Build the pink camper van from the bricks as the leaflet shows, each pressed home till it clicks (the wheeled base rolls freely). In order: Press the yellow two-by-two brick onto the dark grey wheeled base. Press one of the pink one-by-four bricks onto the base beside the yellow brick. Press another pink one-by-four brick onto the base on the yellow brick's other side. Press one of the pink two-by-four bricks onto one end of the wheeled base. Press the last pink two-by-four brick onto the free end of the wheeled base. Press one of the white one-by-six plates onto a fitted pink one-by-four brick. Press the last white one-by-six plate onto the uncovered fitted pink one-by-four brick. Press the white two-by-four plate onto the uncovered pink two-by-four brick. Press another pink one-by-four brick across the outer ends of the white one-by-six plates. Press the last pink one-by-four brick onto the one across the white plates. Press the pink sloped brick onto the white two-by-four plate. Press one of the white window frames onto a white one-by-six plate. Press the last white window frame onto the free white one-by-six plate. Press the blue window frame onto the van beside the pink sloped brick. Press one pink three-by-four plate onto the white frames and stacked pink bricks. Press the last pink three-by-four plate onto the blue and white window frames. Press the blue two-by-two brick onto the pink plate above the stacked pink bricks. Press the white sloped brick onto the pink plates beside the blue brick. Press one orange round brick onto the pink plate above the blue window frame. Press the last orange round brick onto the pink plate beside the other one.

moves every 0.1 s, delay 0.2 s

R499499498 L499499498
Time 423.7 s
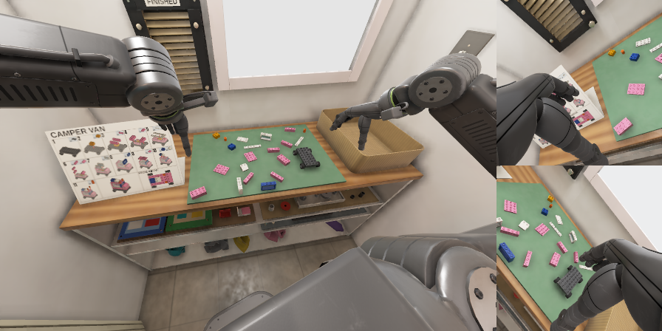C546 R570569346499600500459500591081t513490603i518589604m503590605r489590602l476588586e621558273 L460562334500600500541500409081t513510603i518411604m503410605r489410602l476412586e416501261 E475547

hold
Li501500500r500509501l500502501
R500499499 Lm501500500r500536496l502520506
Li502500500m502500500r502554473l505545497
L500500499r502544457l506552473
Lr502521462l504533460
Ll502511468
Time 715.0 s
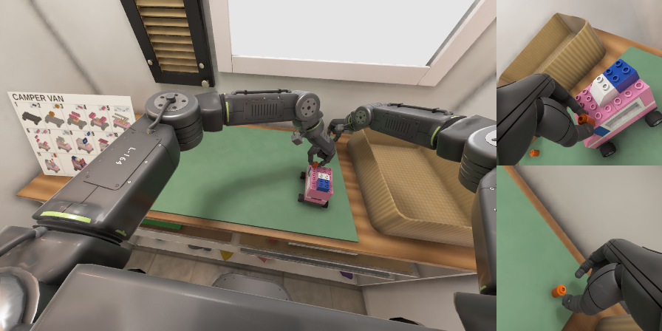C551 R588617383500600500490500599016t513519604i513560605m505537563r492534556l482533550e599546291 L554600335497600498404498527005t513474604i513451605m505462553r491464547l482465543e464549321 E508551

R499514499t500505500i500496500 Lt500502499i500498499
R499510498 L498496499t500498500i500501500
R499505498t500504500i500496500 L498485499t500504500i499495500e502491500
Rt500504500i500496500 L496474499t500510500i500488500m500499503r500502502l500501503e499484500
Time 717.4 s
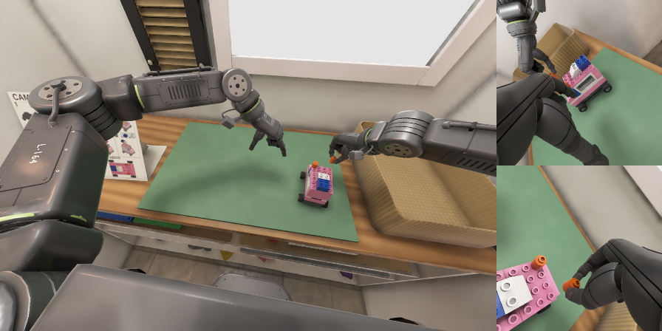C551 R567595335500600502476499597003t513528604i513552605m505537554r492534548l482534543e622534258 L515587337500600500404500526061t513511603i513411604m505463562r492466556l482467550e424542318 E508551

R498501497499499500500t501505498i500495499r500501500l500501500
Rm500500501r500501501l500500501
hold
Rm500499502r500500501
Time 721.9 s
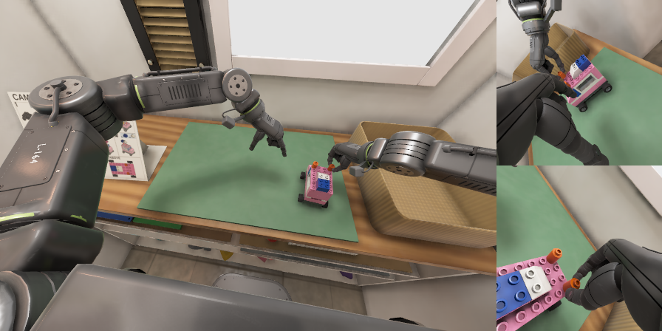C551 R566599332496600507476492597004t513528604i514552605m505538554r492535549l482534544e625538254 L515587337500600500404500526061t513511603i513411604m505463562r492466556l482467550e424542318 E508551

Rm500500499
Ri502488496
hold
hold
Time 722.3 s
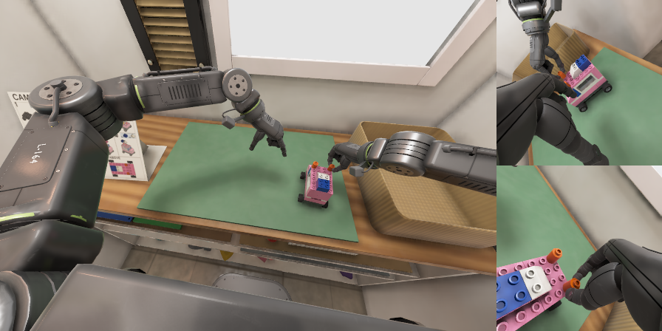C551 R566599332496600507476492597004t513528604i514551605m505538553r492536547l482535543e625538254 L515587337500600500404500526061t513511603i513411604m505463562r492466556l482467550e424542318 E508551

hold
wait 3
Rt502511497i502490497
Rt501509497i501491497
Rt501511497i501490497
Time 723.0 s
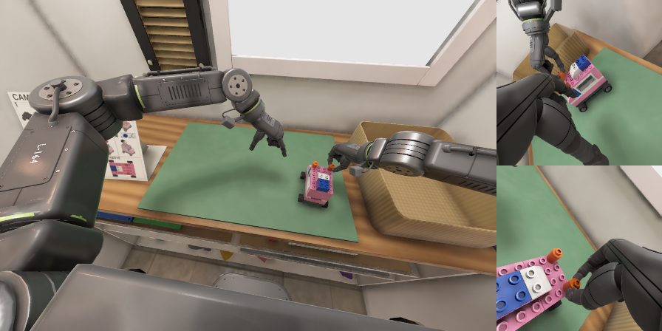C551 R566599332496600507476492597004t513528604i513551605m505538553r492536547l482535543e625538254 L515587337500600500404500526061t513511603i513411604m505463562r492466556l482467550e424542318 E508551

Rt502512496i502488496
Rt501508498i501492498
Rt501506498i501493498m500500501
Rt501508498i501492498
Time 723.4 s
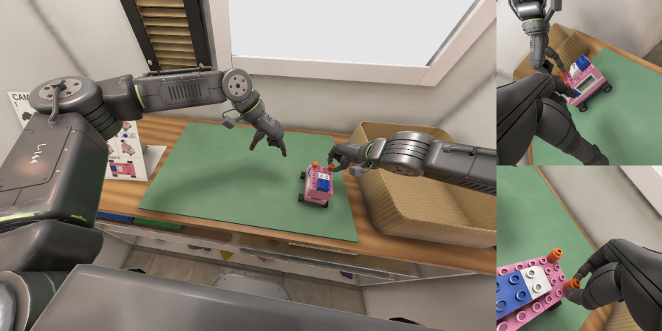C551 R566599332496600507476492597004t513528604i513551605m505538553r492536547l482535543e625538254 L515587337500600500404500526061t513511603i513411604m505463562r492466556l482467550e424542318 E508551

Ri501491497
Rt501505499i501494499
Rt501506498i501494498m500500501r500499501l500499501
Rt501508498i501493498
Rt501509497i501491497
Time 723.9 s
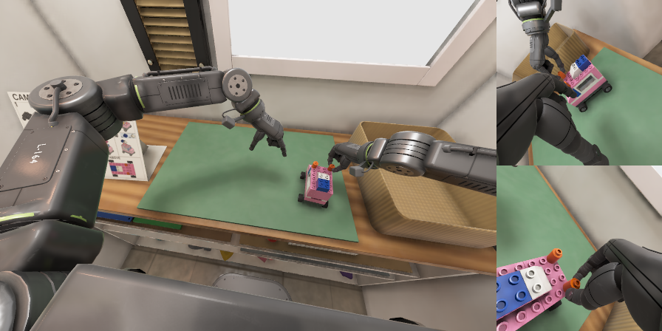C551 R566599332496600507476492597004t513528605i513552605m505538553r492536547l482535543e625538254 L515587337500600500404500526061t513511603i513411604m505463562r492466556l482467550e425542318 E508551

Rt501507498i501492498m500500499r500501499l500500499
Rt501508497i501491497
Rt501506498i501494498
Rt501505499m500500501r500500501l501500501
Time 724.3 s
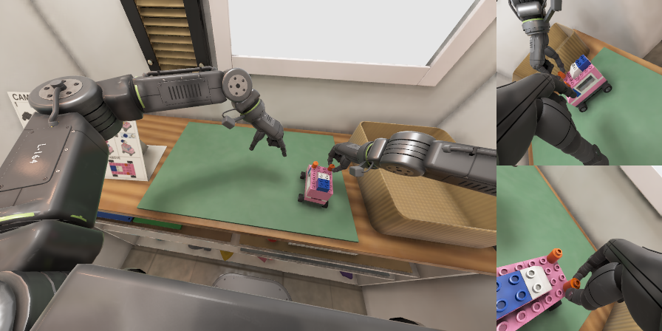C551 R566599332496600507476492597004t513528604i513552605m505538554r492536548l481534543e625538254 L515587337500600500404500526061t513511603i513411604m505463562r492466556l482467550e424542318 E508551

Rr500499501
Rm500500502
Ri500495499r500499501l500500501
hold
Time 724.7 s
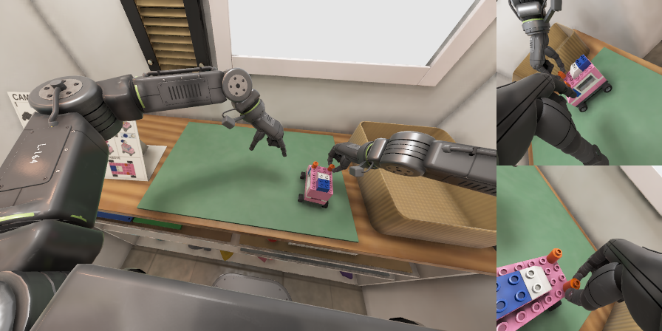C551 R566599332496600507476492597005t513527604i513551605m505538554r492536548l482534544e625538254 L515587337500600500404500526061t513511603i513411604m505463562r492466556l482467550e424542318 E508551

hold
Rt501506498i501494498
Rt501508498i501492498
R499501500m500500499r499501499l500500499
R499503500t502506499i501495499
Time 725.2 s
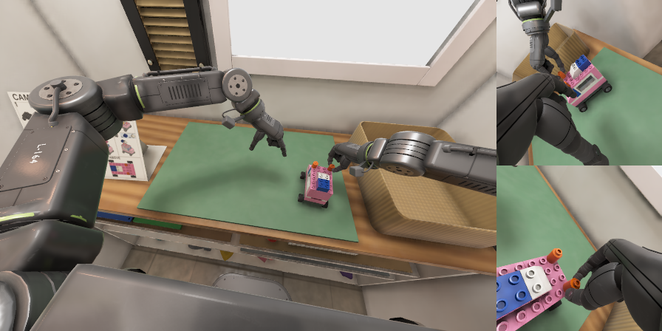C551 R566599332496600507476492597004t513528604i513552605m505538555r492535549l482534544e625538254 L515587337500600500404500526061t513511603i513411604m505463562r492466556l482467550e424542318 E508551

R499505499t501507498i501493498
R499507499t501508497i501492497
R499506499t501509497i501491497
Rt502510497i502489496m500500499r500500499
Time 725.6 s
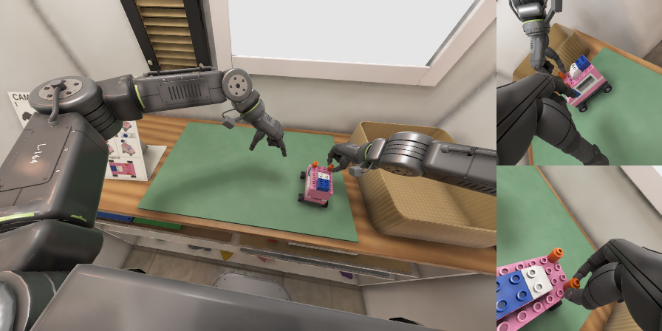C551 R566600332496600507476492597004t513528605i513552605m506538554r491536548l482534544e625538254 L515587337500600500404500526061t513511603i513411604m505463562r492466556l482467550e425542318 E508551

Rt502511497i502488496l500501499
Rt502512497i502487496
Ri502488496
hold
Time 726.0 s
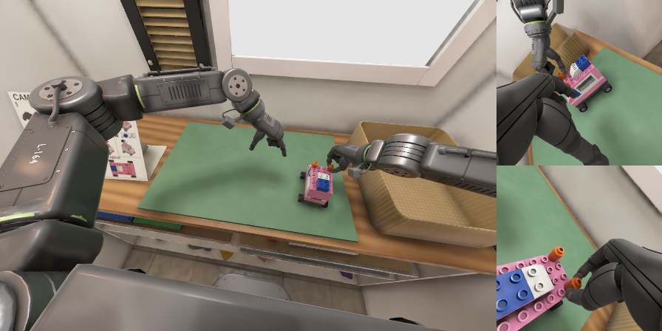C551 R566601332496600507476492597003t513528604i513551605m506538553r491536548l481535543e625539255 L515587337500600500404500526061t513511603i513411604m505463562r492466556l482467550e425542318 E508551

hold
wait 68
Rt501512496
hold
hold
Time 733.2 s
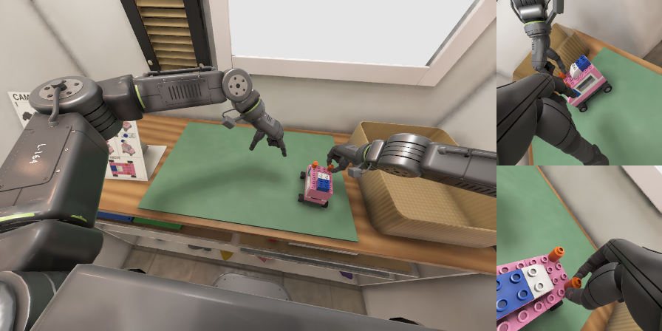C551 R566601332496600507476492597003t513528604i513551605m506538553r491536547l481535543e624539255 L515587337500600500404500526061t513511603i513411604m505463562r492466556l482467550e425542318 E508551

hold
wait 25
R499502499t501510497i501490497
R499501499t501504499i501496499
R499500499t500499500i500501500
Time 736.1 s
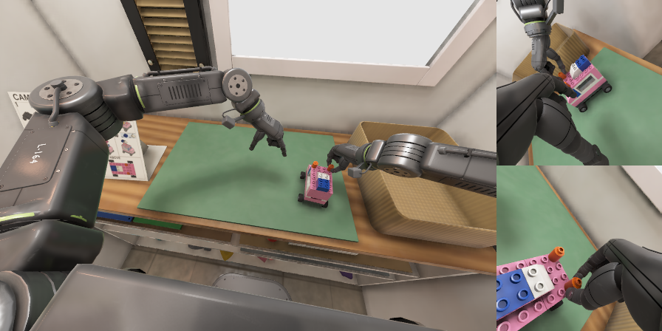C551 R566601332496600507476492597003t513529604i513551605m506538553r491536547l481535543e625539255 L515587337500600500404500526061t513511603i513411604m505463562r492466556l482467550e425542318 E508551

R500499499t500499500i500501500e501503499
Rt500498500i500502500e501504499
R499496499t500501500i500499500
R499485499t500498500i500502500
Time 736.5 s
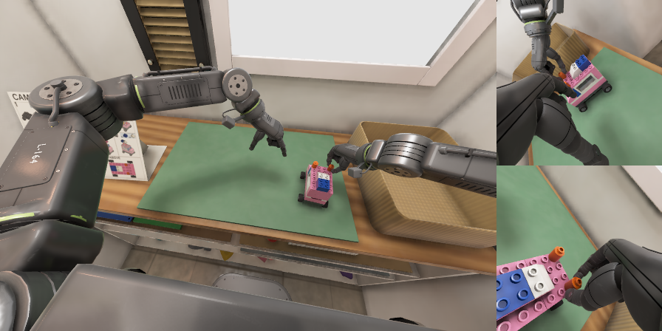C551 R566601332496600507476492597006t513527604i513554605m506538553r491536547l481535543e625539254 L515587337500600500404500526061t513511603i513411604m505463562r492466556l482467550e425542318 E508551

R501472497t500491500i500508500m500499502r500499502l500500501
R512466487500500499500t500485500i500514500m500500504r500499503l501498504
R524467474499500499500t500481500i500518500m500500505r501497504l501497504
R536475463498500499500t500481500i500519500m500500505r500499505l500499503
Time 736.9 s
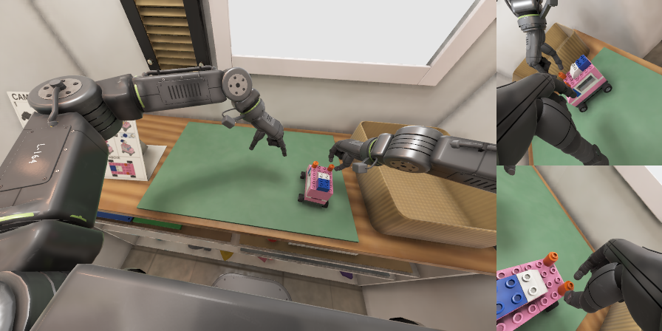C551 R566595331496600507476492597013t513522604i513558605m506537554r491535548l481535543e625538253 L515587337500600500404500526061t513511603i513411604m505463562r492466556l482467550e424541318 E508551

R543484456497500499500t500481500i500518500m500500505l500500501
R545492454496500498500t500482498i500516498r500501503l500500501
R545497454496500498500t500488498m500500503r500500502l501500501
R542500457
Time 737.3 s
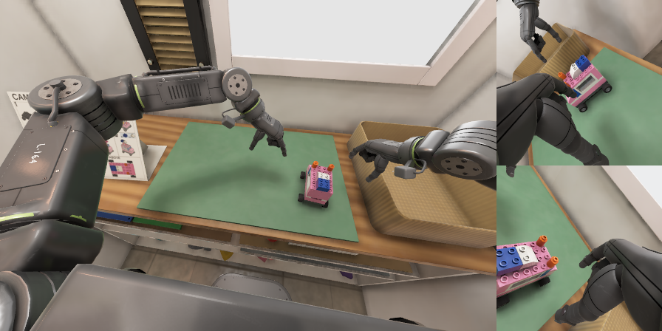C551 R579587320497600506476494597049t513499605i513583606m506537560r491534553l481533547e629543236 L515587337500600500404500526061t513511603i513411604m505463562r492466556l482467550e424541318 E508551

R537502461497500499500r500500501l500500501
R530502468497500499500t500499500l500500501
R523502475l500500501
R514502484498500499500l500500501
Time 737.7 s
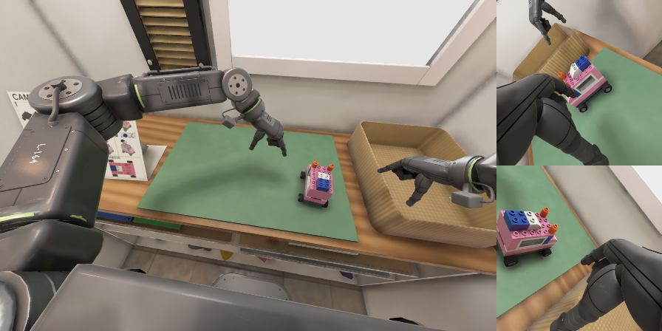C551 R593587306499600503476497597059t513490603i513586605m506537563r492534555l482533548e628555216 L515587337500600500404500526061t513511603i513411604m505463562r492466556l482467550e424542318 E508551

hold
R502500497l500500501
hold
hold
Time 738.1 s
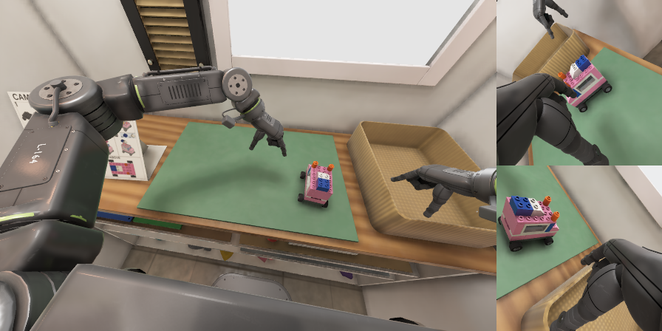C551 R598587301499600501476499597059t513489603i513586605m506537563r492534555l482533549e626559208 L515587337500600500404500526061t513511603i513411604m505463562r492466556l482467550e424542318 E508551

hold
hold
hold
hold
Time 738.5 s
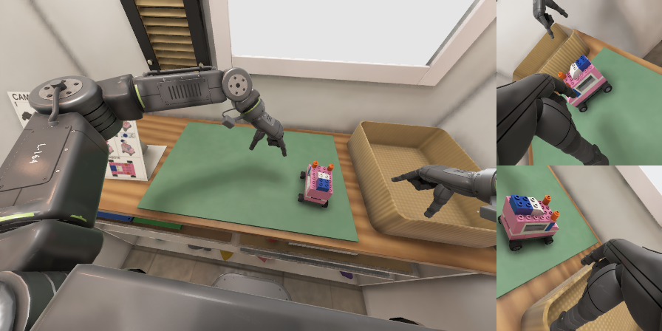C551 R598587300499600500476499597059t513489603i513586605m506537563r492534555l482533550e626559208 L515587337500600500404500526061t513511603i513411604m505463562r492466556l482467550e424542318 E508551

hold
hold
hold
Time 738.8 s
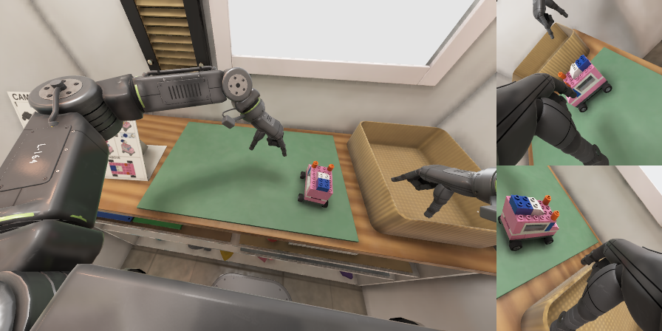C551 R598587300499600500476499597060t513489603i513587605m506537563r492534555l482533550e626559208 L515587337500600500404500526061t513511603i513411604m505463562r492466556l482467550e424542318 E508551

hold
hold
hold
hold
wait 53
done
